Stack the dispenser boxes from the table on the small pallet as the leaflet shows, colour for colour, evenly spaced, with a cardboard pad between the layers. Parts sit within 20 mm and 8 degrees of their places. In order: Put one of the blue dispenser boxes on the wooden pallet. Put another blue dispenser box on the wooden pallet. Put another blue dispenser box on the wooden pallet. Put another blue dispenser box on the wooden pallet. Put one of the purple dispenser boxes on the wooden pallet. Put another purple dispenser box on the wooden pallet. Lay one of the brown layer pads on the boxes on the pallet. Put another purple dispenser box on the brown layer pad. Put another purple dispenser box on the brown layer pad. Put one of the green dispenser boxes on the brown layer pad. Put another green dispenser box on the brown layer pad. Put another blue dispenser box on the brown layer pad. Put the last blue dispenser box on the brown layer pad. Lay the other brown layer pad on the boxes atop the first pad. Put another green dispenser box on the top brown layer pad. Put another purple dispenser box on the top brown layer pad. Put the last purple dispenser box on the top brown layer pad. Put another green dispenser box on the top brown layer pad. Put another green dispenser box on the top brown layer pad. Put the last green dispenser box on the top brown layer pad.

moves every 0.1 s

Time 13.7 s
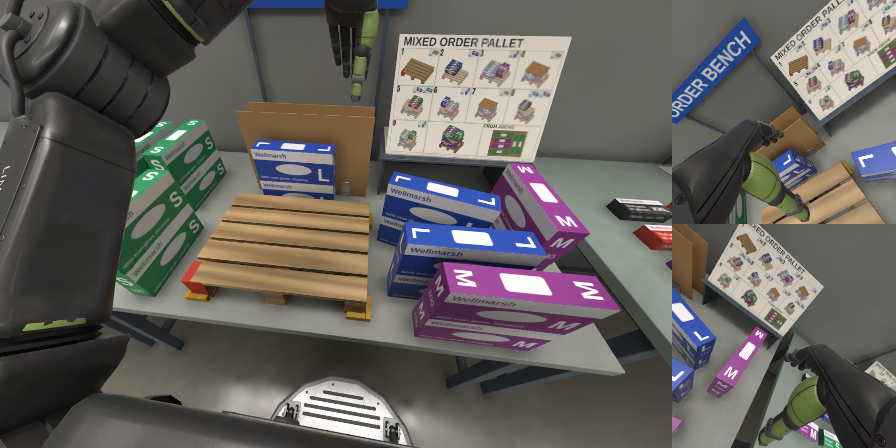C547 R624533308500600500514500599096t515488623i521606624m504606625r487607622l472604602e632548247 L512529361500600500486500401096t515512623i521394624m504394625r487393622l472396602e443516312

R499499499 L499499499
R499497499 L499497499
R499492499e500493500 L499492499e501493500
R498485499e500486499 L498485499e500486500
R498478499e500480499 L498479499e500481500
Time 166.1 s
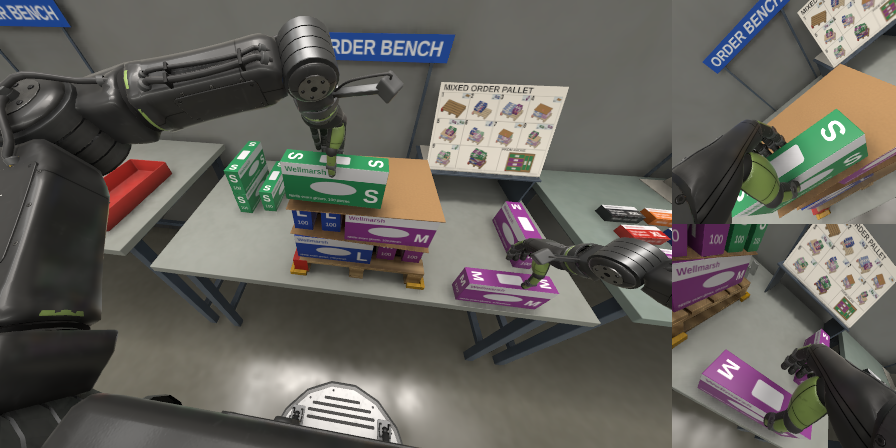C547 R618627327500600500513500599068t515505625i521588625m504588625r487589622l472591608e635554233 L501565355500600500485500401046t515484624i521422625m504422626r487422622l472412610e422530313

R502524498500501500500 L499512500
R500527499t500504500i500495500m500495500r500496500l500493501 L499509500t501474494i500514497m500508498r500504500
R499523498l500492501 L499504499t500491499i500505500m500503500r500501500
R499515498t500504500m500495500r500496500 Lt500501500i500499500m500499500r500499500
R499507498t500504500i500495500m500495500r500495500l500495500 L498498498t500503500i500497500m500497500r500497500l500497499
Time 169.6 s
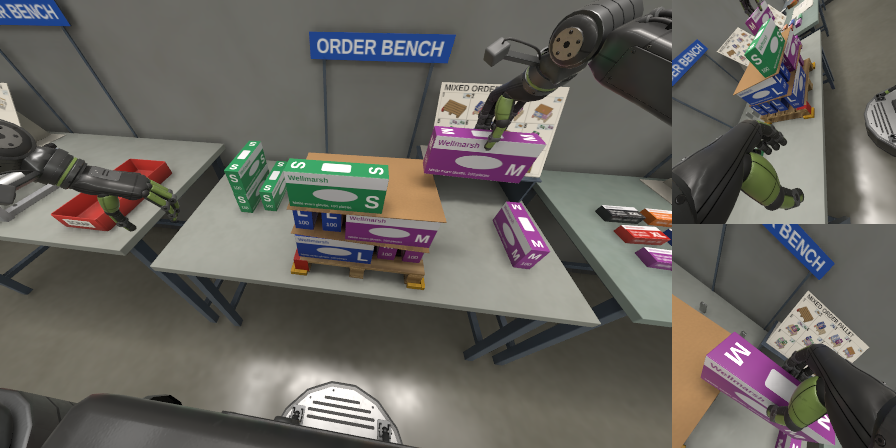C547 R585560373499600499514501599046t516515624i520577625m503577625r487576622l472574609e608529281 L398591337500600500409500460068t515494624i521412625m504412625r487412622l473410609e370553257

R451491522e462493527 L456521512500512501500
R449491517501500500500t497535490i501481496m501490497e462493523 L466516510500510501500
R449492512e463494520 L477510506500507501500
R448492507e463494516 L489504502
R447491502e463493513 L497499500501501501500
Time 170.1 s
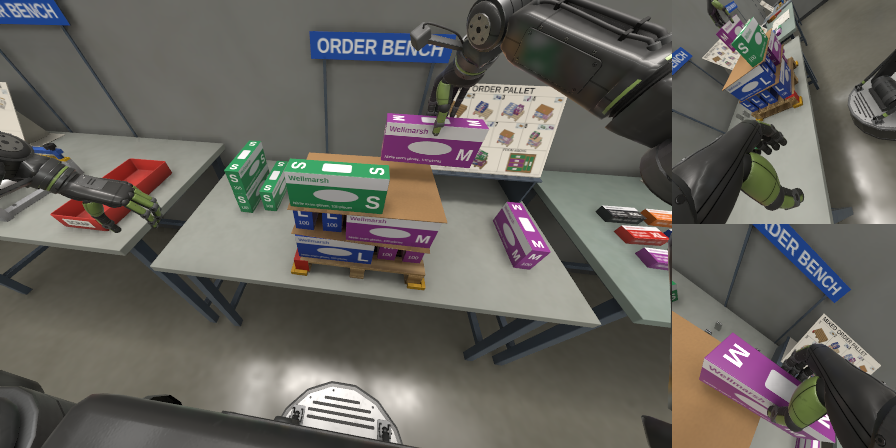C547 R555557384500600499514501599046t514515624i521576625m504577625r487576622l472575609e589525293 L379601343501600500403501476068t515494624i521412625m504412625r487412622l473410609e374554268

R447492497501499500500e465493511
R447493494e466494509
R446495491e467495507 Le501497503
R447497488e467495506
R448500485e469496505
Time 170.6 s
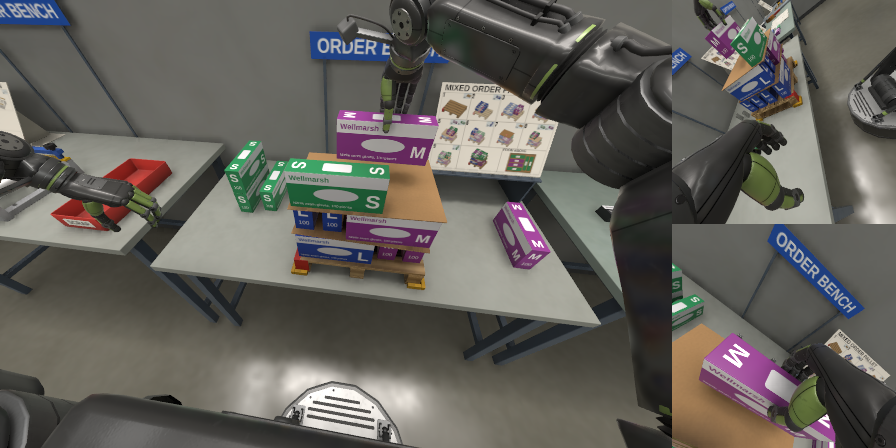C547 R526555381500600500514500599046t514515624i522576625m504577625r488576622l472575609e572521297 L379601343500600500403500477068t515494624i521412625m504412625r487412622l473410609e374553269

R450504483e471498503
R454509482t500535490i499482496r500495499e474501503
R463514484e479504503
R476516488500500501500e487505503
R490515493
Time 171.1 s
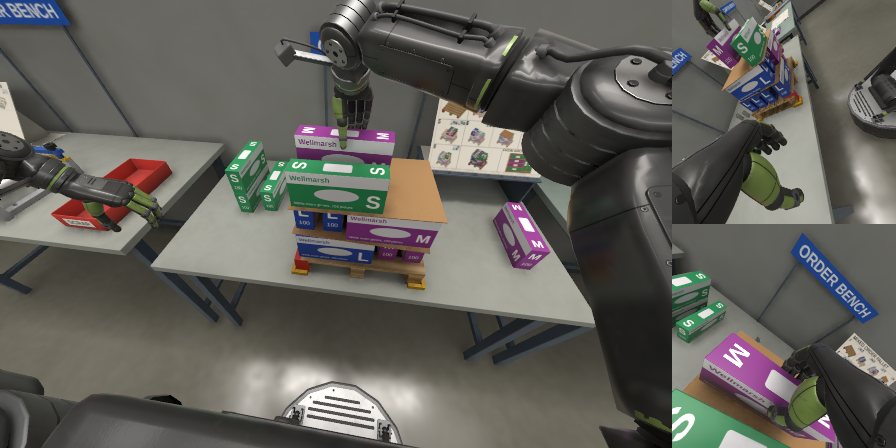C547 R505562373500600500514500599046t514515624i521576625m504577625r487577622l472575609e561522299 L379601343500600500403500476068t515494624i521412625m504412625r487412622l473410609e374553269

R498508497
hold
R501498498
hold
L501499498
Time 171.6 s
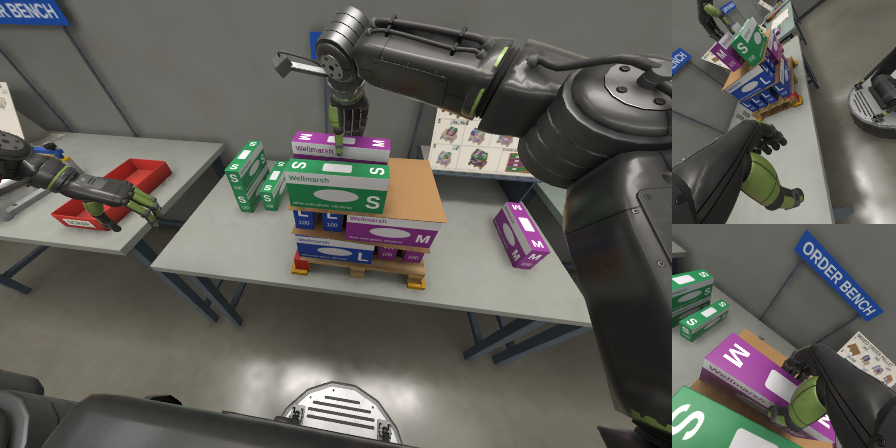C547 R504564373499600500514500599046t514515624i521576625m504577625r487577622l472575609e561523300 L379601343500600500403500476068t515494624i521412625m504412625r487412622l473410609e374553269

hold
R503498499
R504498498
hold
hold
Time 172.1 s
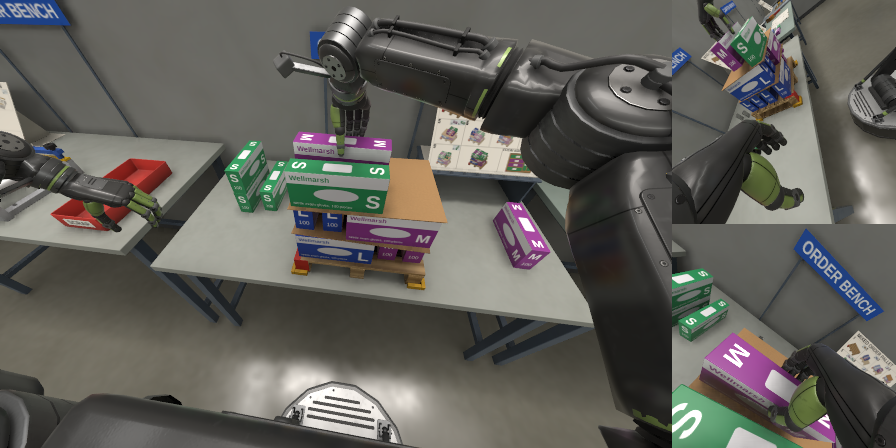C547 R504564373499600500514500599046t514515624i521576625m504577625r487577622l472575609e562523299 L379601343500600500403500476068t515494624i521412625m504412625r487412622l473410609e374553268

hold
R499504496500499500500
R498510494500498500500
R498512494
R500510497t501527494i500486497m500492498r500496499l500498500
R501506499t500509499i500495500m500497500r500499500l500499500
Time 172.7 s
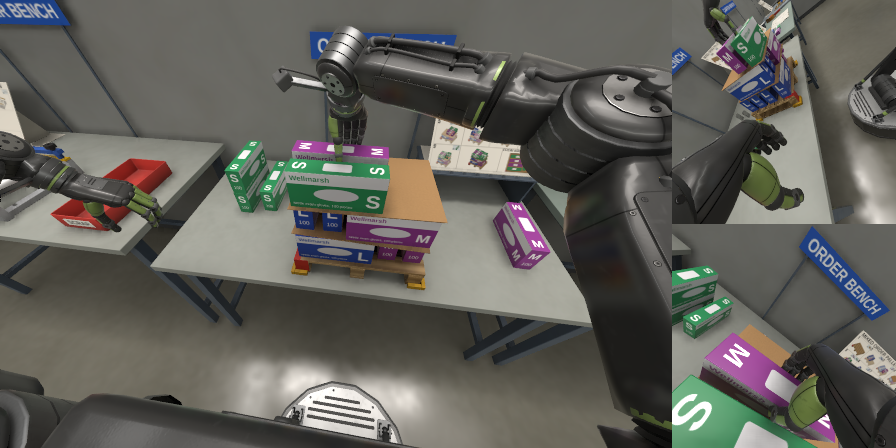C547 R503569371499600500512500599046t514515624i521576625m504577625r487577622l472575609e563525300 L379601343500600500403500476068t515494624i521412625m504412625r487412622l473410609e374553268

R501500500t500499500i500501500m500501500r500501500l500501500
Rt499497500i500503500m500503500r500504500l500504500
Rt499496500i500505500m500505500r500505500l500505500
Rt500495500i500507500m500507500r500506500l500509500
Rt500496500i500504500m500503500r500503500
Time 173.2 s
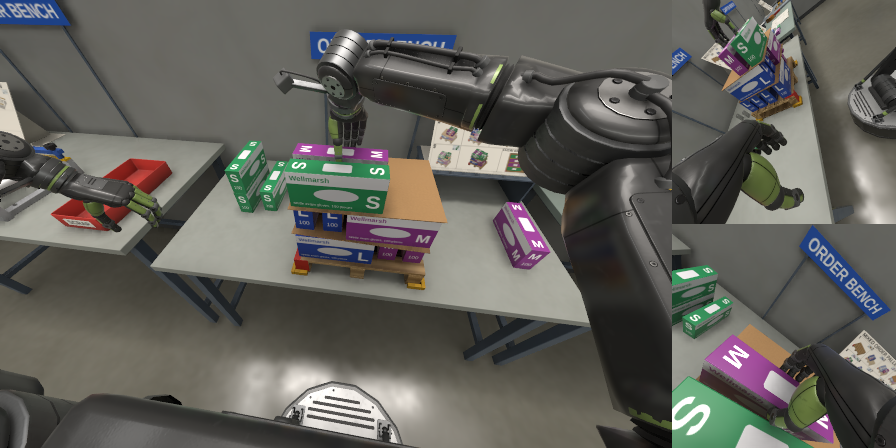C547 R503570372499600500512500599054t515512625i521581626m504581626r487581622l472579609e563525300 L379601343500600500403500476068t515494624i521412625m504412625r487412622l473410609e374553269

Ri500500499
Rt500499500i500498500
R501500498t500500499
hold
hold
R501500498
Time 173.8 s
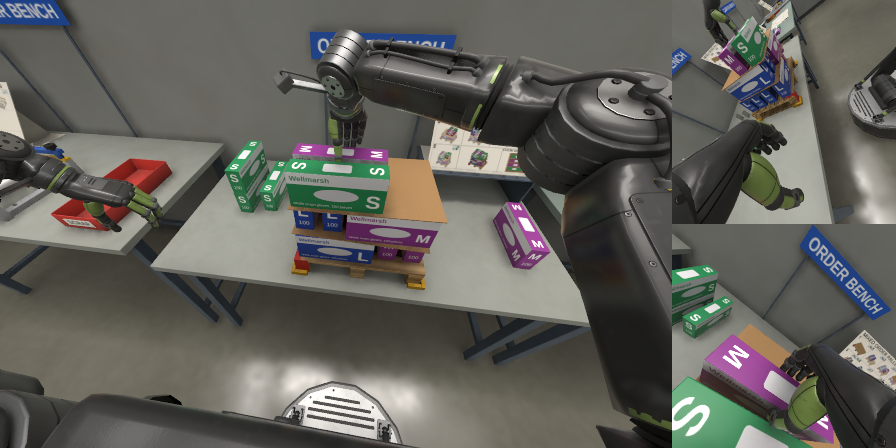C547 R503570372499600500512501599056t515512624i521582626m504583626r487583622l472585609e563525300 L379601343500600500403500476068t515494624i521412625m504412625r487412622l473410609e374553269

hold
Rt501499500
R501494498
R501484498
R503470497501499500500t500492501i500506500m500505500r501506500l500506499
R509458495501497500500t500493501e500482493
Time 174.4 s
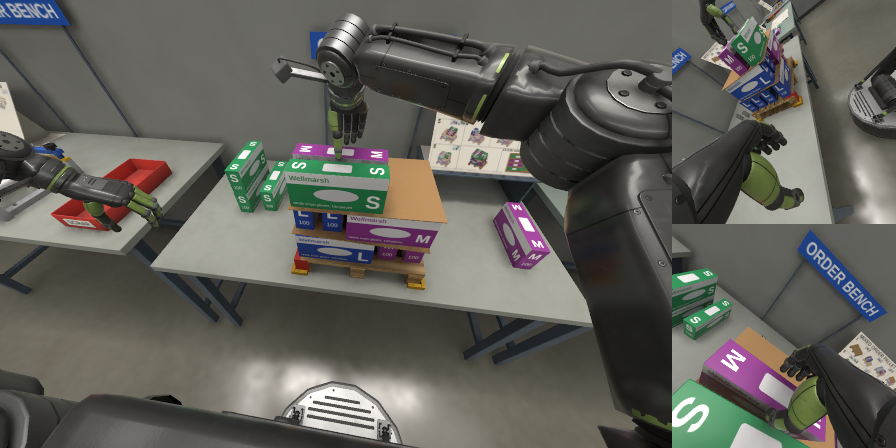C547 R503566372499600500512500599057t516511624i521582626m504583626r487583622l472585609e563523299 L379601343500600500403500476068t515494624i521412625m504412625r487412622l473410609e374553269

R520458491500493500500t499495501m500505500e515481490
R534469485500489500500
R546485482500485500500t500501500
R552499481500483500500l500499501
R551511480499482500500
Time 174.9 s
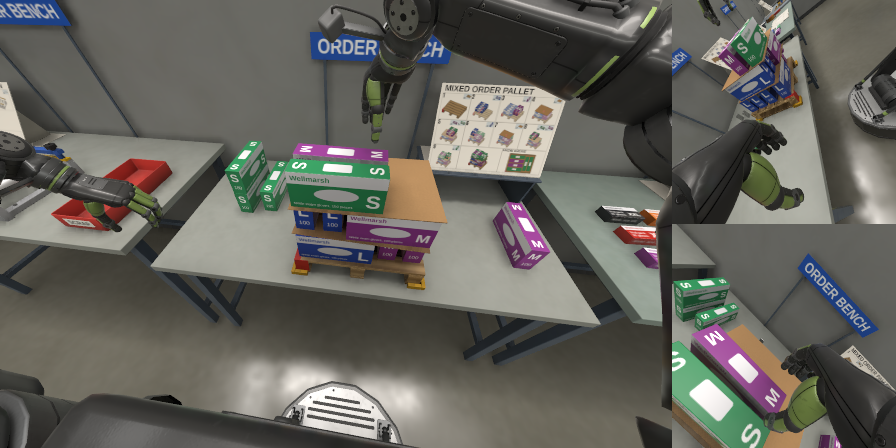C547 R522552365500600501490499599068t515505625i521588626m504588626r488589622l472591608e584519293 L379601343500600500403500476068t515494624i521412625m504412625r487412622l473410609e374553269

R549517479499482500500e553517480
R548521480499483499500
R547523480500484499500
R547524481499484500500l500501500
R548525481499484500500
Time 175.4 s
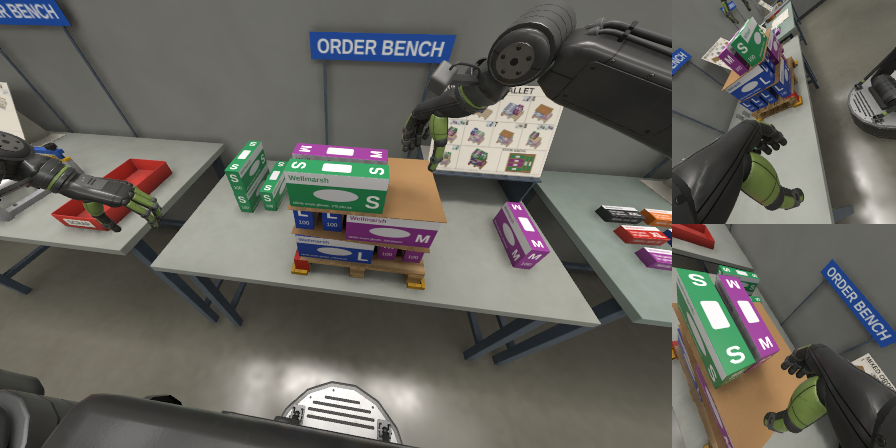C547 R547563354501600500459500591068t515505625i521588626m504588626r488589622l472590609e611531280 L379601343500600500403500476068t515494624i521412625m504412625r487412622l473410609e374553269

R548525481499484500500
R548526481500483500500e529523470
R547525481500483500500e524520471
R547526480499484499500e520519472
R547526481499484500500
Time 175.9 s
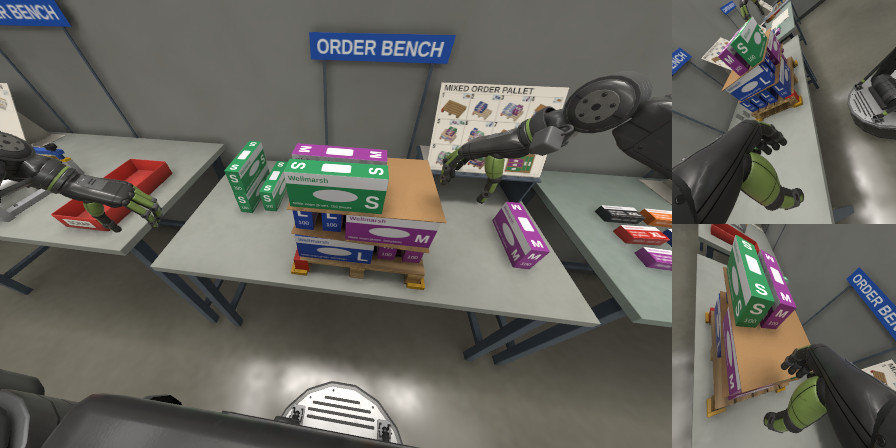C547 R572577345501600500433500575068t515505625i521588626m504588626r488589622l473590609e626544264 L379601343500600500403500476068t515494624i521412625m504412625r487412622l473410609e373554269

R547525481500484500500
R548525481500483500500
R547526480500483499500
R546526481500484499500
R546527481499484499500
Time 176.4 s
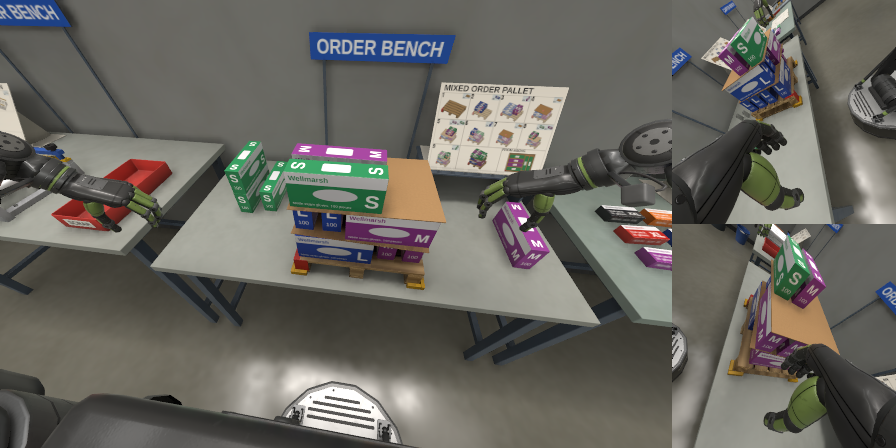C547 R596591335500600501414500552068t515505625i521588626m504588626r488589622l473590609e631552253 L379601343500600500403500476068t515494624i521412625m504412625r487412622l473410609e373554269

R545529481499484500500e503506494
R544531482500484500500
R543532483500485499500
R540535483500485499500
R536538484500487499500
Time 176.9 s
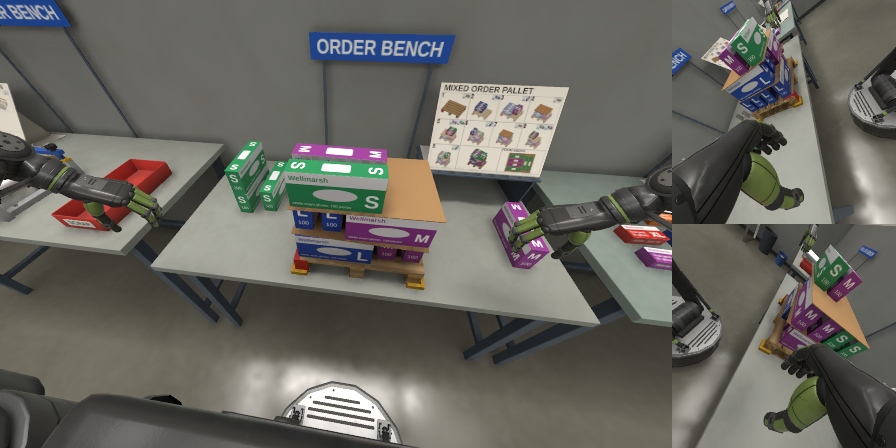C547 R619608327500600501403500525068t515505625i521588626m504588626r488589622l473590609e632557251 L379601343500600500403500476068t515494624i521412625m504412625r487412622l473410609e373554269

R531541486500489499500
R522538490499492499500
R512530495499495499500
R505519498
hold
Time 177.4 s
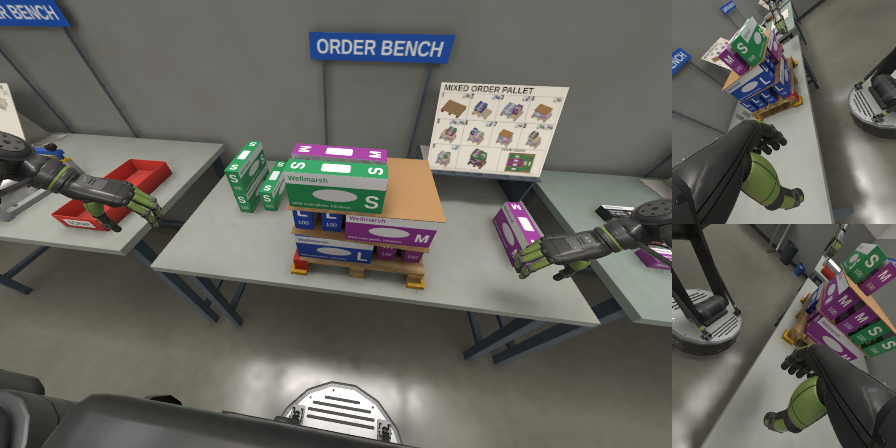C547 R629626323500600500401500513068t515505625i521588626m504588626r488589622l473590609e629564255 L379601343500600500403500476068t515494624i521412625m504412625r487412622l473410609e373554269

R500501499501500500500
R500499499
hold
B502499500
B510496500
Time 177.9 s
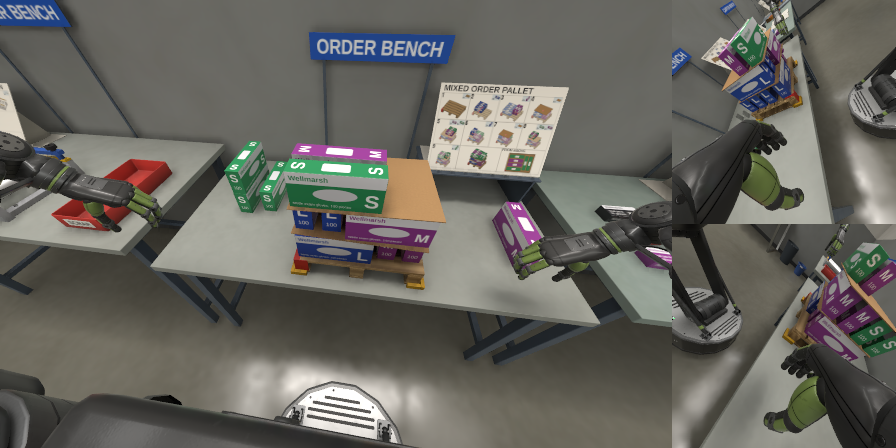C547 R629626323501600501401500513068t515505625i521588626m504588626r488589622l473590609e630564256 L379601343500600501403500476068t515494624i521412625m504412625r487412622l473410609e373554270

B521492500
R502501502 B531489500
B540485500
B548482500
B554480501
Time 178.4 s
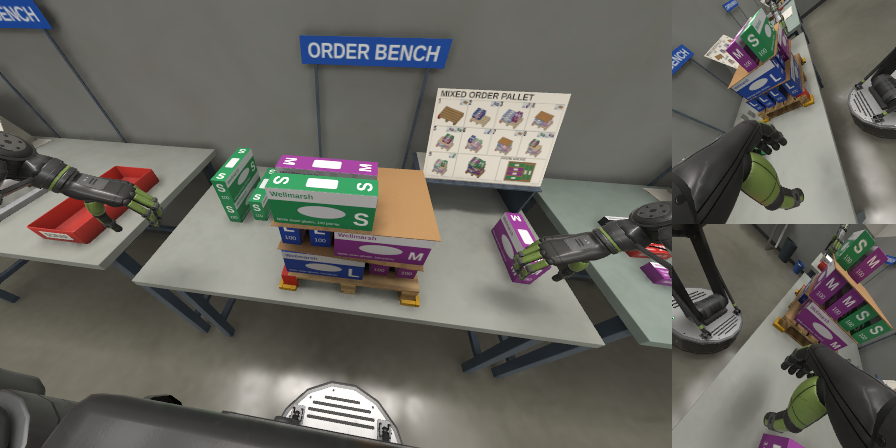C547 R630626323501600501401500513068t515505625i521588626m504588626r488589622l473590609e630564256 L379601344500600501403500476068t515494624i521412625m504412625r487412622l473410609e374554270

B556479501
B557479500
B555480500
B552481500
B546483501
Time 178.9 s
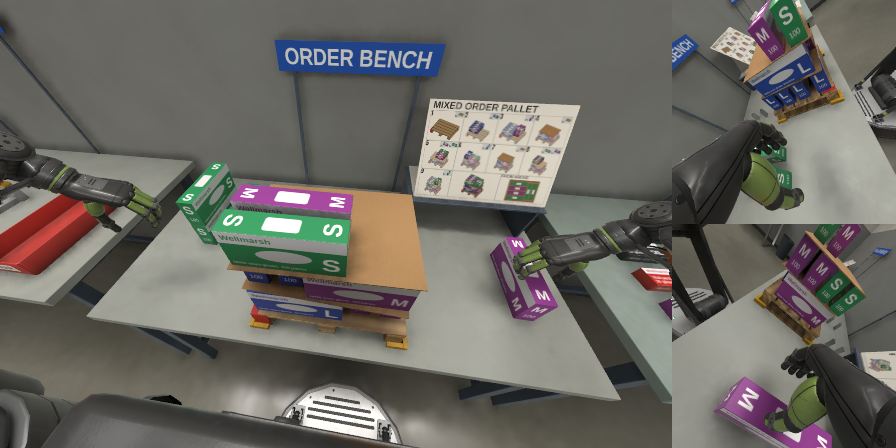C547 R629626323500600501401500513068t515505625i521588626m504588626r488589622l473590609e629564254 L378601343500600500403500476068t515494624i521412625m504412625r487412622l473410609e373553269

B539485500
B530489500
B519493500
B509497500
hold
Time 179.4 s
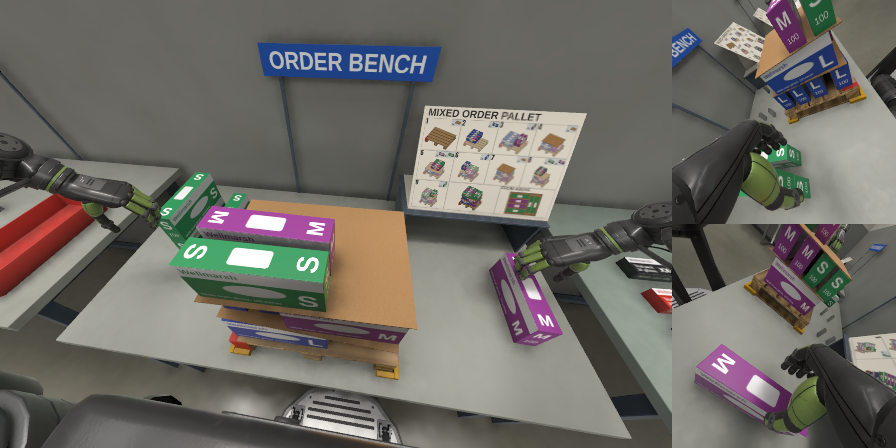C547 R629627322500600501401500513068t515505625i521588626m504588626r488589622l473590609e629563253 L378601342500600500403500476068t515494624i521412625m504412625r487412622l473410609e372553267

hold
hold
hold
hold
hold
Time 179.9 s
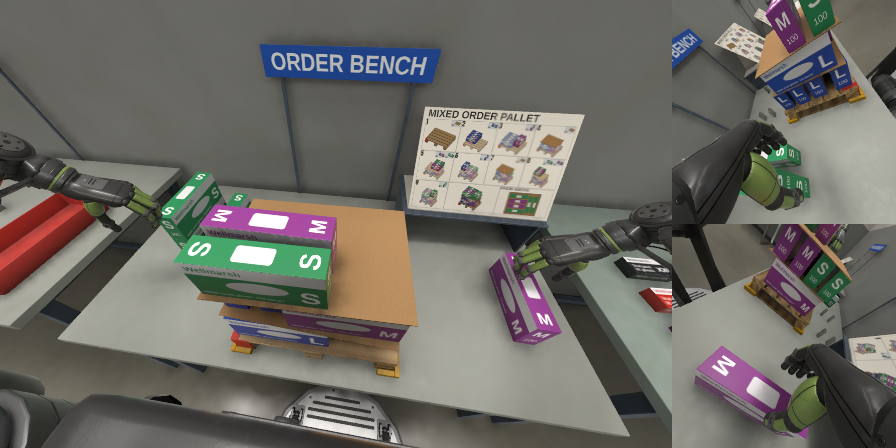C547 R629626323500600501401500513068t515505625i521588626m504588626r488589622l473590609e629564255 L379601343500600500403500476068t515494624i521412625m504412625r487412622l473410609e373554270

hold
hold
R500506496500501500500
R501515495499503501500
R501524495 L501499500
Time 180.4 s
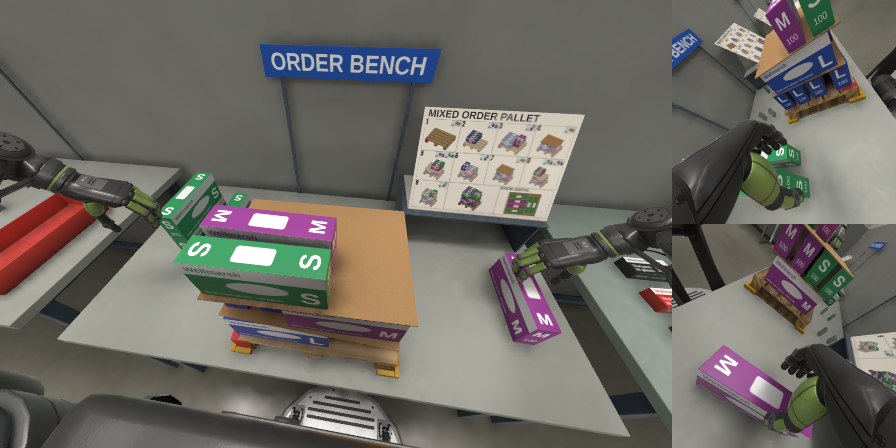C547 R630629322500600500401500515068t515505625i521588626m504588626r488589622l473590609e630565255 L379601343500600500403500476068t515494624i521412625m504412625r487412622l473410609e373554270

R501528497500501500500t500503500i500496500m500495500r500496500l500496500
R500524498l500496500
R500516498i500496500m500495500r500495500l500497500
R500507499t500503500i500496500m500495500r500495500l499501499
Rt500503500i500496500m500495500r500495500l499503498
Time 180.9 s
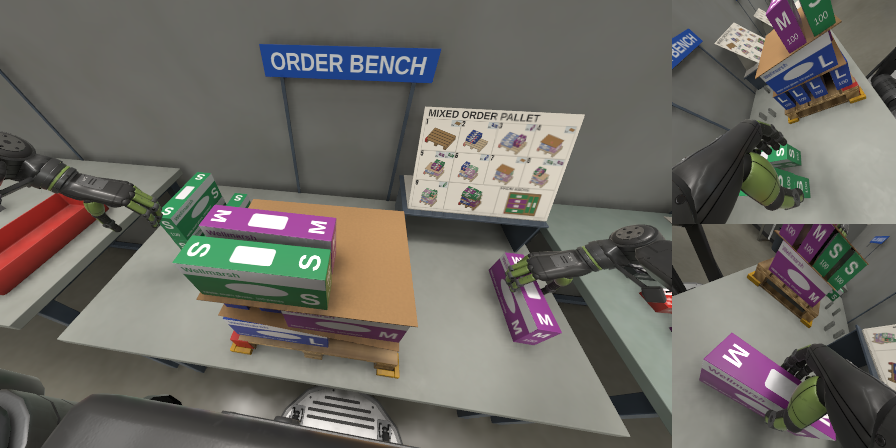C547 R630640321500600500401500516060t515508625i521583626m504583626r488583622l474583611e628570256 L379601343500600500403500476068t515494624i521412625m504412625r487412622l473410609e373554269

Ri500495500m500495500r499495500l499503498
Rt500503500i500495500m500494500r499495500l499508498
Rt500503500i500495500m500499500r500495500
Rt500504500i500495500r500495500
Rt500501500i500499500m500499500r500494500
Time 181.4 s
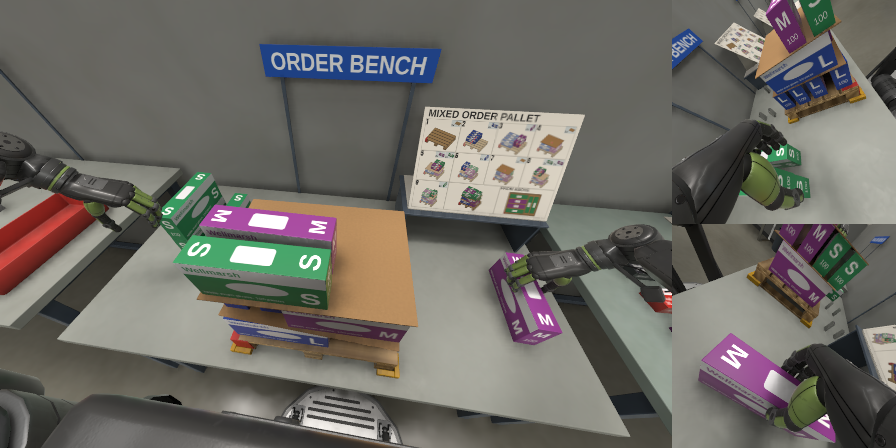C547 R630640321500600500401500516051t515512625i521577626m504578626r487577622l473590609e628570256 L379601343500600500403500476068t515494624i521412625m504412625r487412622l473410609e373554269

R500498500t500513499i500493499m500495499r500498499
Rt501527495i500487497m500491498r500496499l500499500
Rt502536491i500482496m500490497r501495499
Rr501495499l500498501
Rt502535490i499480495m501488497l500497501
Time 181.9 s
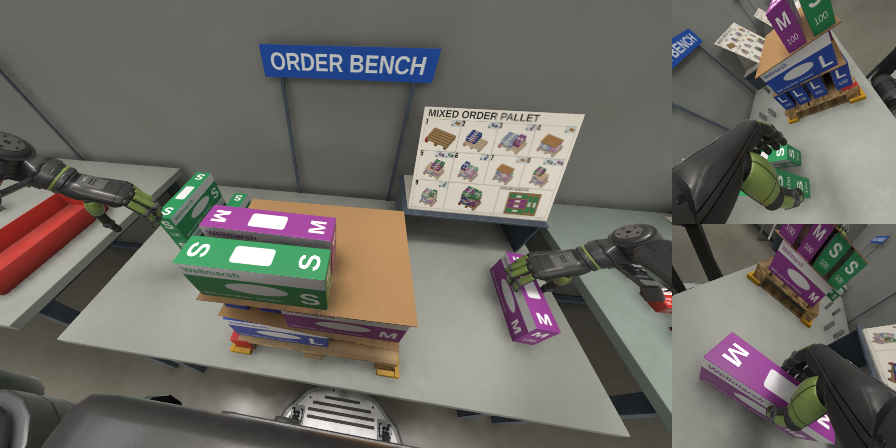C547 R629640322500600500401500516047t516514625i521576625m504576625r488576622l473589609e628570256 L379601343500600500403500476068t515494624i521412625m504412625r487412622l473410609e373554269

R500494499r500495499
R500486499l500499500
R499473499m500488497
R498460500500501500500
R496450500500503500500e508479491
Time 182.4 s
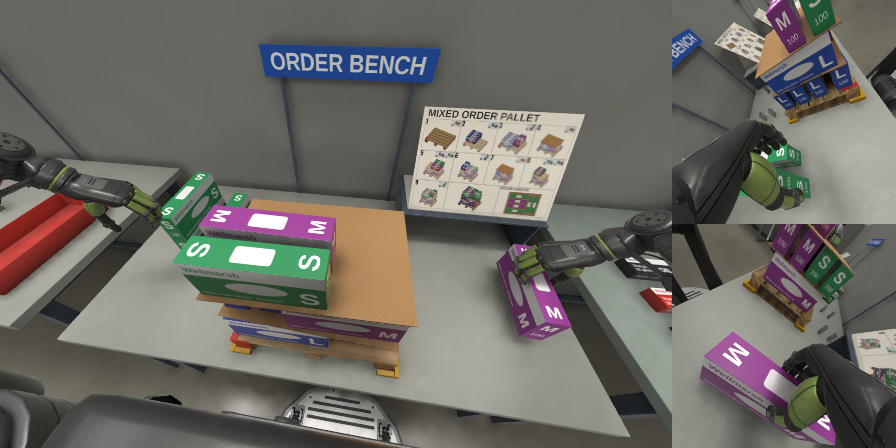C547 R629630322500600500401500516046t516515624i521576625m504576625r487575622l472587610e630566254 L379601343500600500403500476068t515494624i521412625m504412625r487412622l473410609e373554269

R491445500500504500500
R486444500500505501500
R482444501500507501500
R478447502500508500500t500535491l500499500
R474449502500510500500
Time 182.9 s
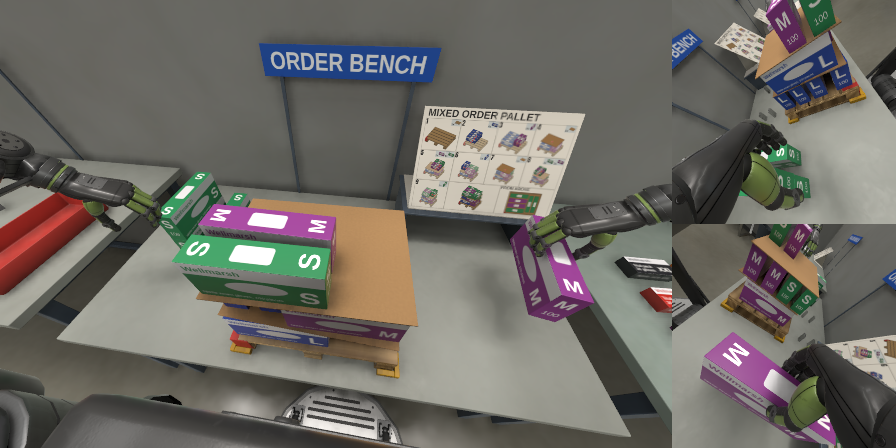C547 R621601322500600500404500527046t516515624i521576625m504576625r487575622l472587609e633556247 L379600343500600500403500476068t515494624i521412625m504412625r487412622l473410609e373553269

R470451502500512501500
R465454502501513501500e501488493
R461457503501513501500e500486496
R459460503500514501500e500489500
R456463502500515501500e499492503
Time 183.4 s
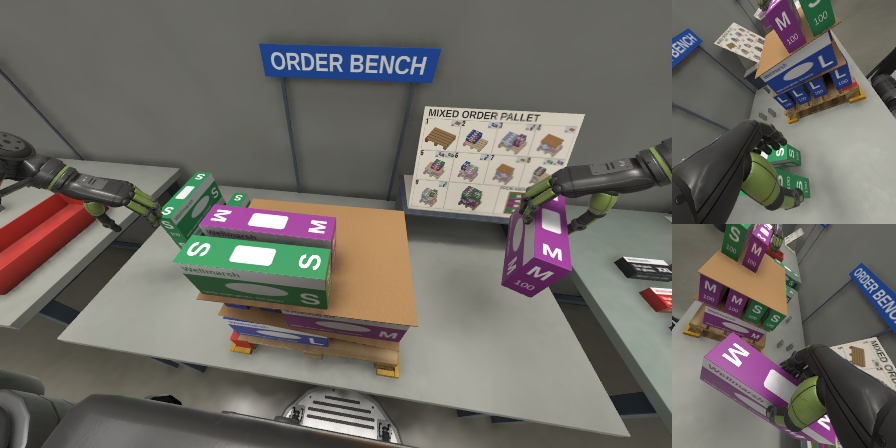C547 R600577324500600500414500551046t516514624i521576625m504576625r487575622l472586609e634550244 L379601343500600500403500476068t515494624i521412625m504412625r487412622l473410609e373554270

R454466503500515500500e498491507
R453468503500514500500e496489513
R451469503500514501500e494487518
R450470502500514501500e492485521
R450470502501513501500e489482525
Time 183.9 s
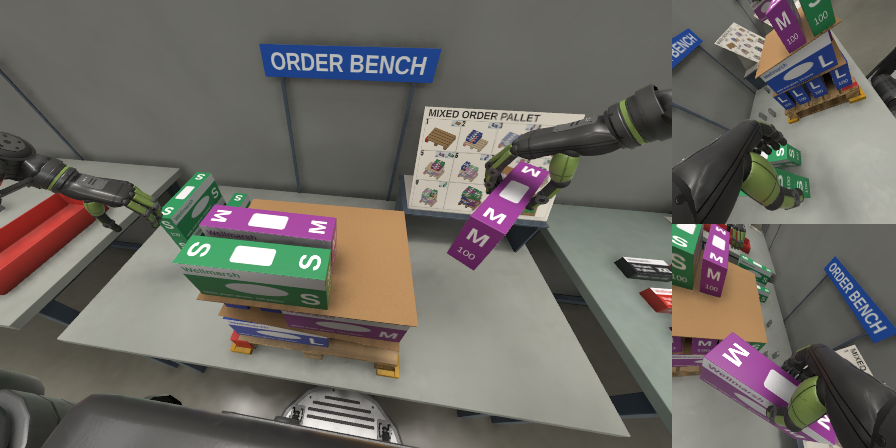C547 R574561325500600500430500571046t516514624i521576625m504576625r487575622l472586609e631544251 L379601343500600500403500476068t515494624i521412625m504412625r487412622l473410609e373553269

R451470502500513501500t499535491i500480496l500499500e486480528
R451470502500512501500e482477531
R451471502500511501500e478473531
R451471502500511501500
R451471502500510500500
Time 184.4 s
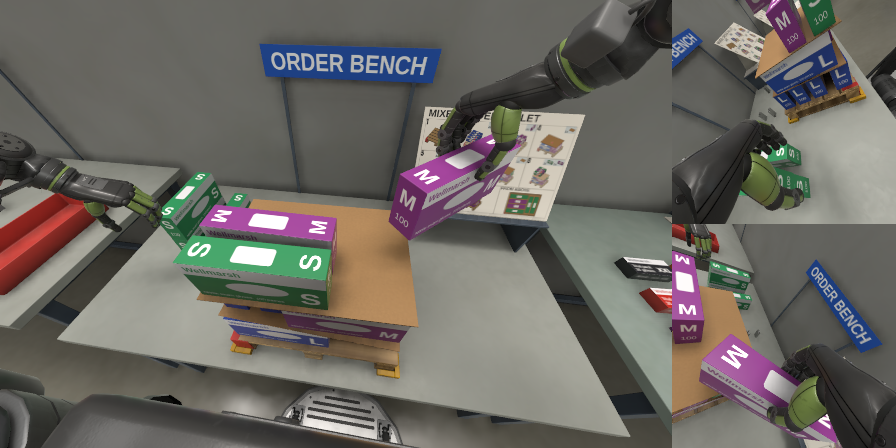C547 R548547327500600499447501585046t515514624i521575626m504575625r487576622l472585609e621531267 L379601343500600500403500476068t515494624i521412625m504412625r487412622l473410609e373554269

R451471502501509500500
R452471502501509501500
R452471502500508501500e460467521
R452472502500507500500e456467518
R451473502501507500500e453470516
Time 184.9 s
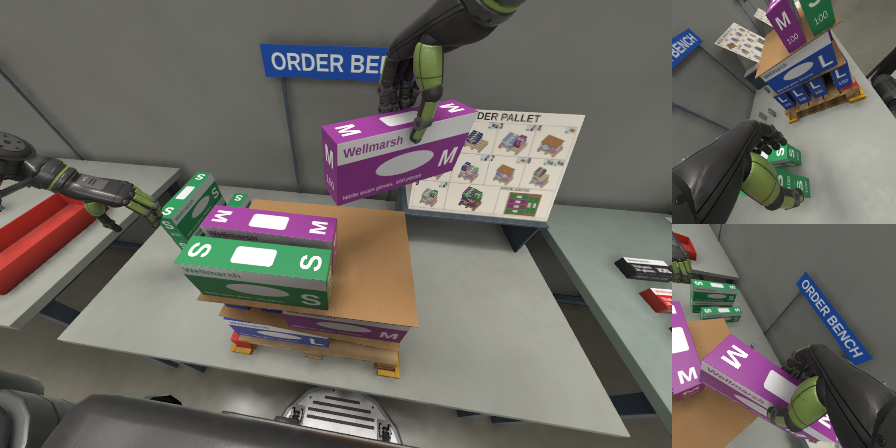C547 R521533329500600500460501592046t515514624i521575626m504575625r487576622l472585609e601514280 L379601343500600500403500476068t515494624i521412625m504412625r487412622l473410609e374553269

R450476501501507501500e450474514
R449479501500506501500e448476511
R449486502500505500500e448481509
R450494502501504500500e450487508
R457507502t502535490l500499500e460496508
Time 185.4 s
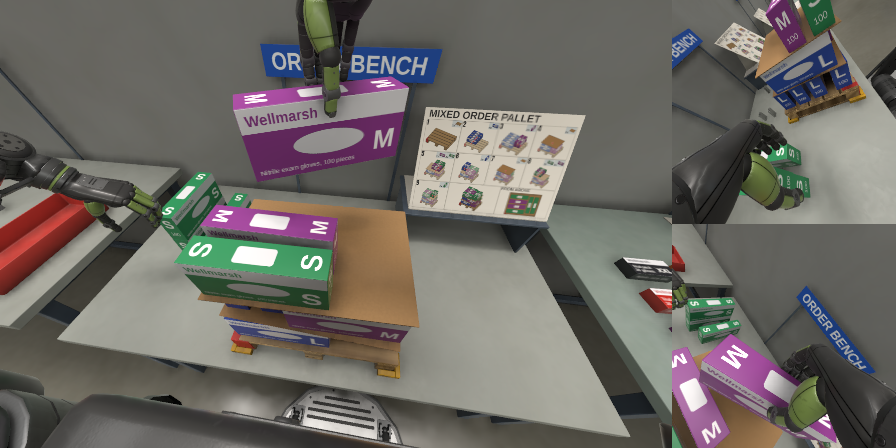C547 R496526331500600499469501595046t515514624i521575626m504575625r487576622l472585609e574503286 L379601343500600500403500476068t515494624i521412625m504412625r487412622l473410609e374553269

R469520501501502501500e474503508
R483526500e487507508
R494523499
R500514498
R501505498
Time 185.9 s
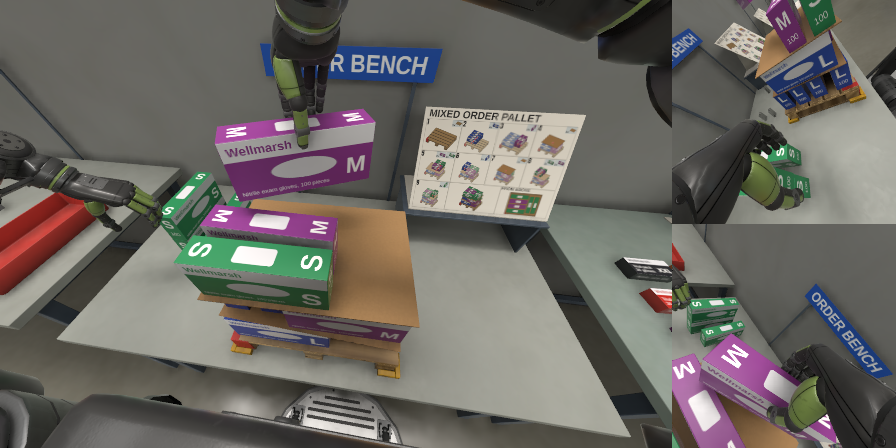C547 R487538331499600500471500596046t515514624i521575626m504576625r487576622l472584609e568506289 L379601343500600500403500476068t515494624i521412625m504412625r487412622l473410609e374553269

hold
hold
hold
B499502497
B498509489
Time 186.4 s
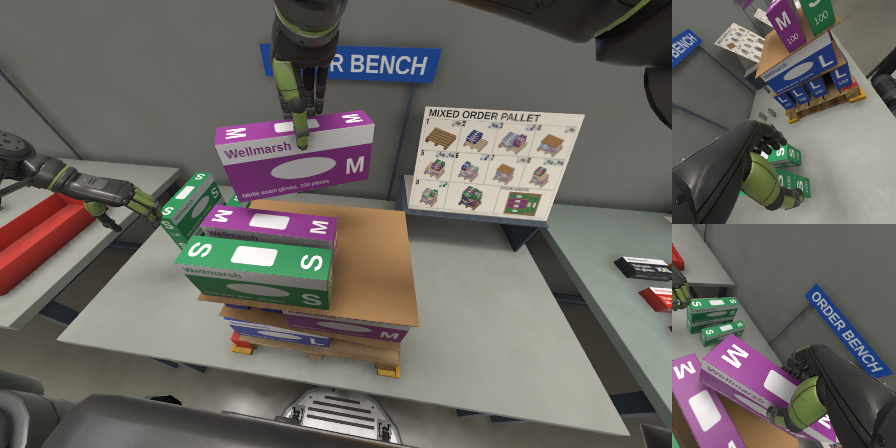C547 R487538331499600500470500596046t515514624i521575626m504576625r487576622l472584609e568506289 L379601343500600500403500476068t515494624i521412625m504412625r487412622l473410609e374553268

B496520478
R498498498500500499500 B495530467
B493538458
B492545450
B491550444
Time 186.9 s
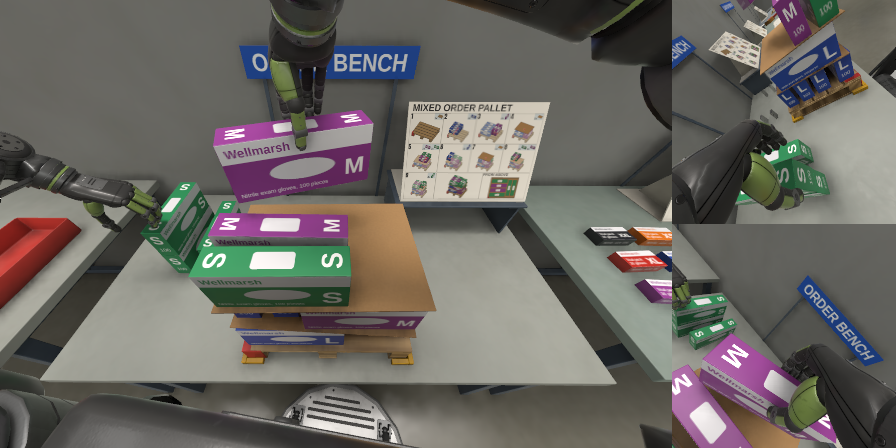C547 R486538331500600500470500596046t515514624i521575626m504576625r487576622l472584609e569506291 L379601343500600500403500476068t515494624i521412625m504412625r487412622l473410609e376554267

B491552441
B491553441
B492551443
B492547447
B493541454
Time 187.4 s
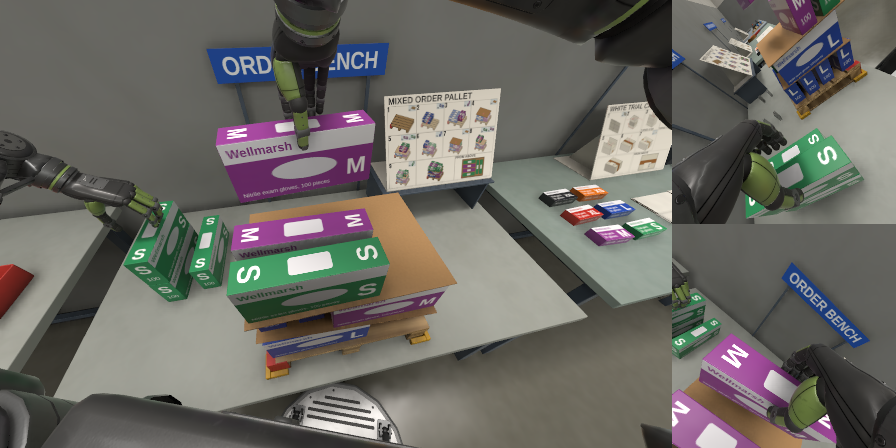C547 R487538331500600500470500596046t515514624i521575626m504576625r487576622l472584609e570506291 L380601343500600500403500476068t515494624i521412625m504412625r487412622l473410609e376553267

B494534462
B496524473
B497514484
hold
hold
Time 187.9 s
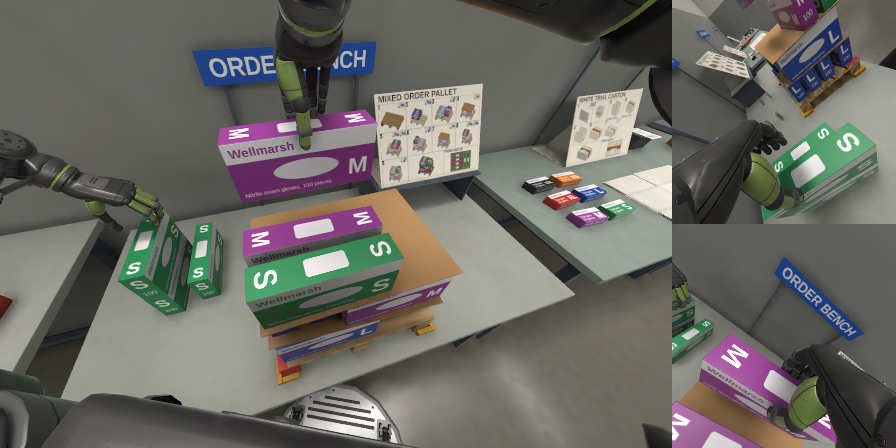C547 R488538331500600500471500596046t515514624i521575626m504576625r487576622l472584609e570506289 L380601343500600500403500476068t515494624i521412625m504412625r487412622l473410609e375553269

hold
hold
hold
hold
hold
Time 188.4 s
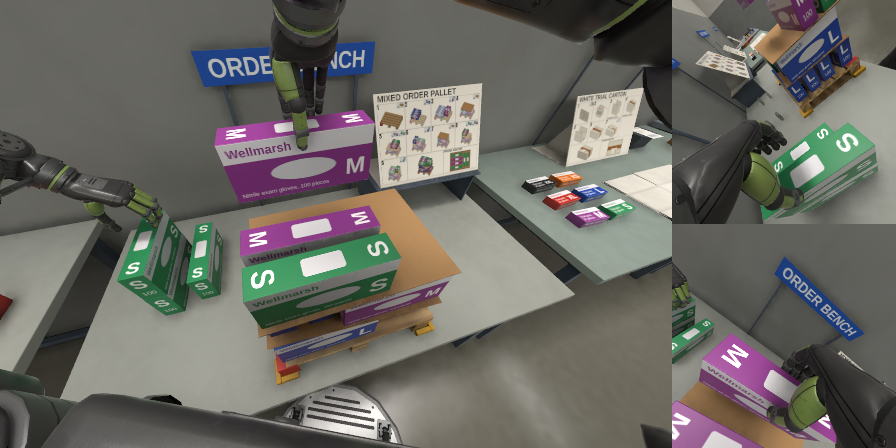C547 R487538331500600500470500596046t515514624i521575626m504576625r487576622l472584609e568506289 L379601343500600500403500476068t515494624i521412625m504412625r487412622l473410609e374553269

hold
hold
hold
R499504495t503535491m501489497l500499500 L499505495500498500500
R497512492500499501500 L496513491500496500500
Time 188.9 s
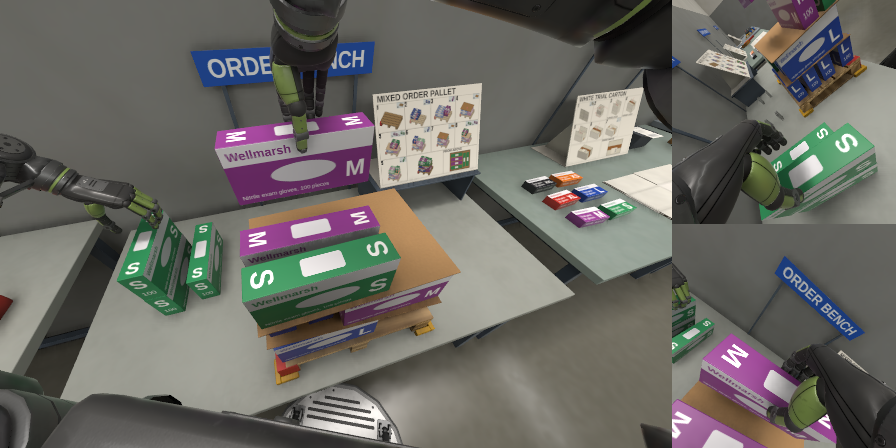C547 R486540330500600500470500596046t516514624i521575626m504576625r487575622l472584610e568506289 L379603342500600500403500475068t515494624i521412625m504412625r487412622l473410609e373554268

R498524491 L497522491500496500500
R500533493500499501500 L499527494t500494500i500505500m500505500r500504500l499504500
R501542494 L500524497l499504500
R502546496e504516509 L501516499i500505500m500505500r500505500l499503500
R502542496e501514508 L501507499t500495500i500505500m500505500r500505500l499499499
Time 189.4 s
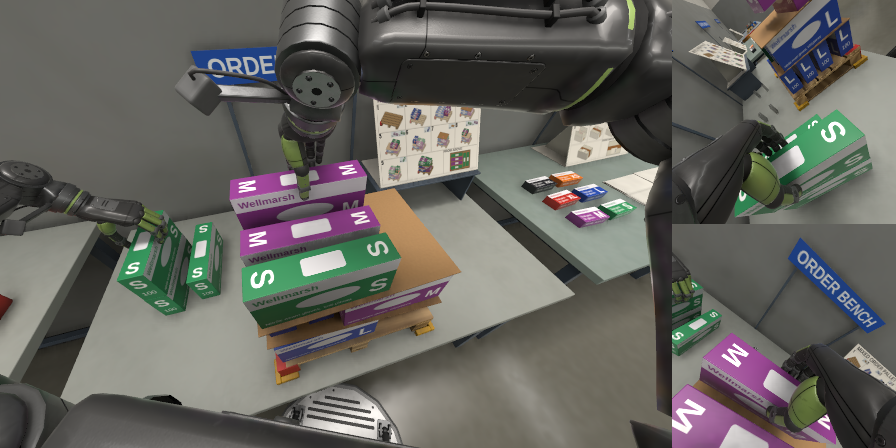C547 R486561328499600500469500595046t516514624i521575626m504575625r487575622l472583610e571513293 L378614341500600500404500472057t515489624i521417625m504417625r487416622l473417611e373555266

R501533496e500512507 L501501498500500500500t500496500i500505500m500505500r500505500l499497498
R501521496e499508505 Lt500496500i500505500m500505500r500505500l499497498
R501514497t500527494i499485497m500492498r500497499e498506504 Lt500496500i500505500m500505500r500505500l499492498
R501505499t500509499i500495499m500497499r500499500e498503502 Lt500499500i500501500m499500500r500506500
Rt500499500i500501500m500501500r500501500l500501500e498501501 Lt501487498i500506499m500502499r500504500
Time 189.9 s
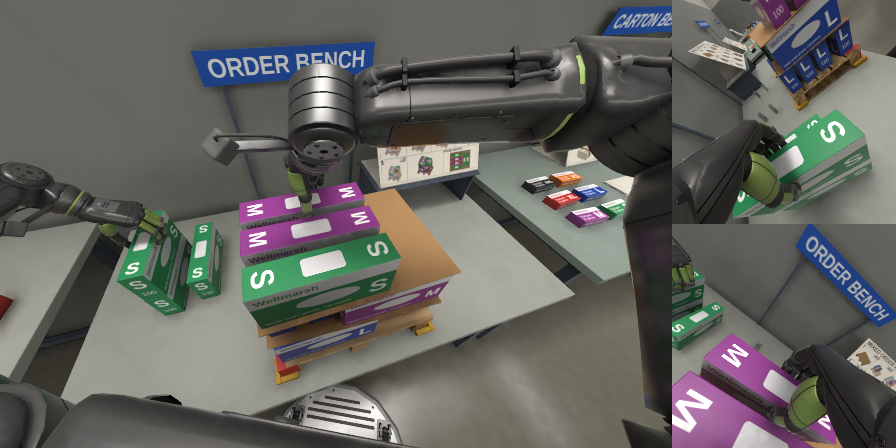C547 R486570327499600500469500595048t516513624i521576626m504576625r487576622l472583610e572517296 L378615341500600500404500472051t515487624i521421626m504421625r487423622l472411609e373555266

Rt500497500i500503500m500503500r500503500 Lt502473495i500512498m500505499r500503499l500498499
Rt500495500i500505500m500505500r500505500l500506500 Lt503464491i499517497m500509498r501505499l500501500
Rt499496500i500506500m500507500r500507500l501502500 Lt503466491
Rt499497500m500504500r500505500l500501500 Lt503466490i499520496m500511497l500503501
Rt499499500i500502500l499499500 Lm501511498
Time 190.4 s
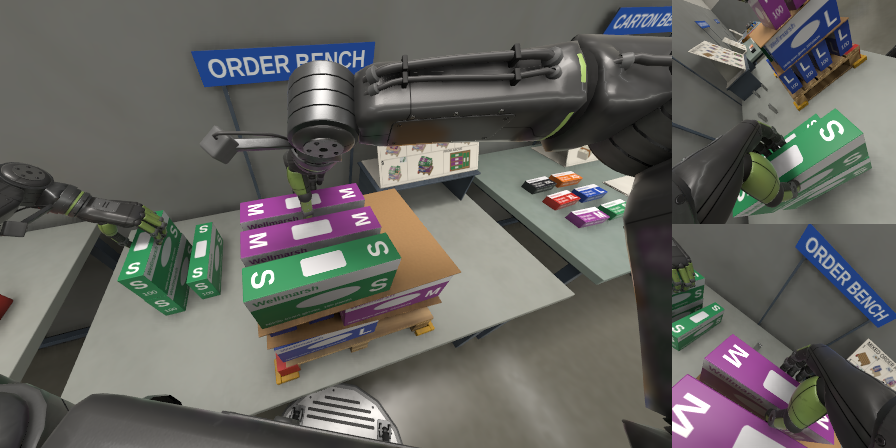C547 R486570327499600500469500595059t516510625i521583626m504583625r487583622l473584611e572517296 L378615341500600500404500472046t515483624i521422625m504422625r488422622l472412610e373555266

Rt499500500l499501499
Rt499501500i500499500 L502498499
R502500498 L503497499
L503497499
hold
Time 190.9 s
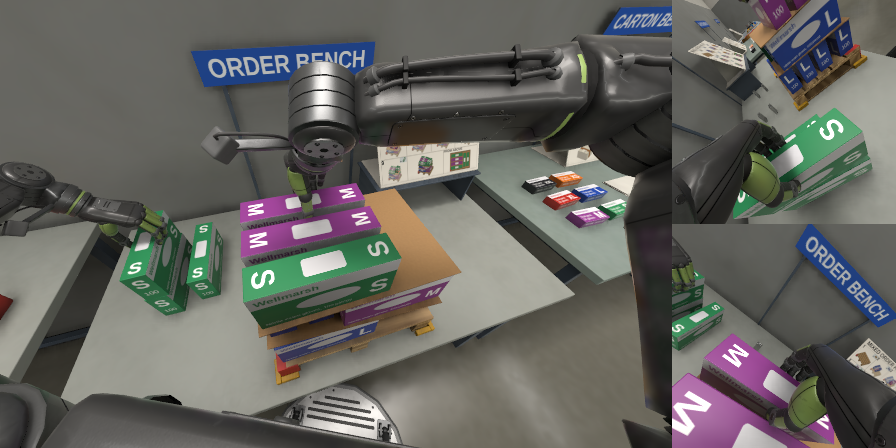C547 R486570327499600500469500595056t515512625i521582626m504583625r487583622l473582611e572517296 L378615341500600500404500472046t516483624i521422625m504422625r488422622l472414610e373555266

hold
R502489498t499499500 L502489499
R503478498t499493500i500506500m500505500r500506500l500506498 L502479499
R511469497t499491499l499507498 L503466500500499500500
R522466495500500501500t500495500m500505500l499507498 L504455501500498500500
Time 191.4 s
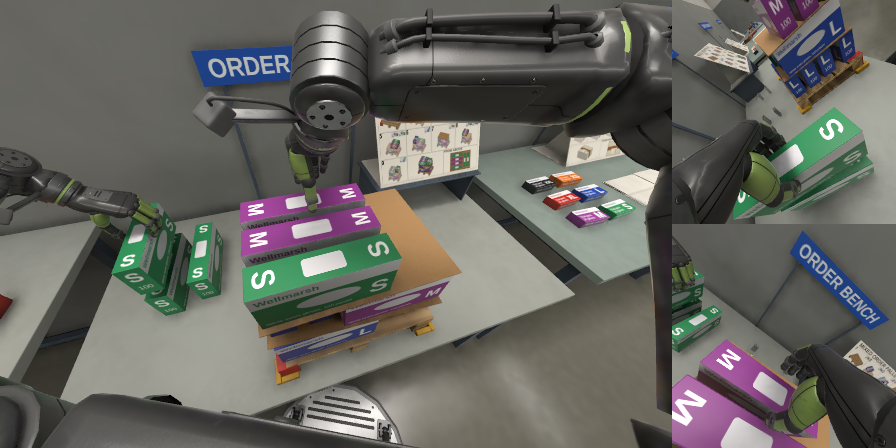C547 R489561326499600500469500595067t514505624i521588626m504587626r487588622l474585610e574514294 L379605341500600500404500471046t516483624i521422625m504422625r488423622l472414610e373554265

R537473493l499507498e531492485 L509447504500496500500
R549484491e542497482 L515445507500494500500t500466490i500520496l500499500
R555494490l499504499 L522448511500492500500
R556500490 L527452514500489500500
R555505490 L534458517500486500500r500505499l500499500
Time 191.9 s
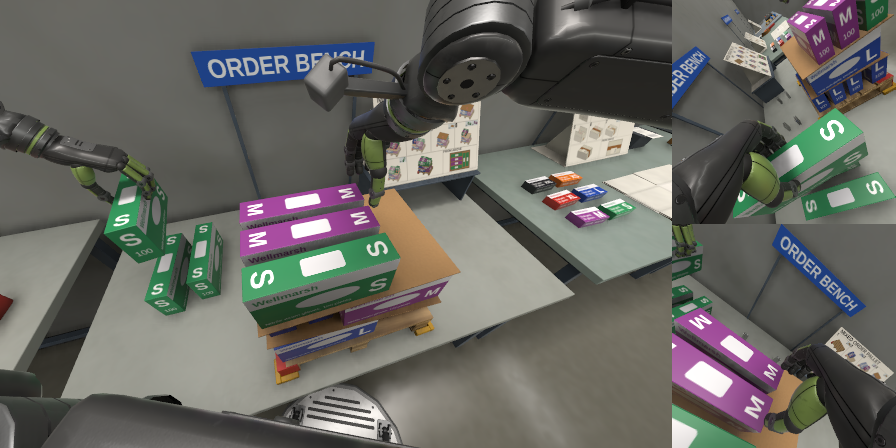C547 R515556322498600500469499595069t515505625i521588626m504588625r487589622l472591609e597515284 L389579347500600500410500457046t516483624i521422625m504422625r488422622l472413610e373551268

R555507490500499499500 L538463518500483500500
R554508490e542518470 L541470517500481500500
R554509490e539519466 L543477515500481500500
R555509490e537522463 L545482513500481500500e504492509
R555510490499500499500e534525462 L544486511501481500500
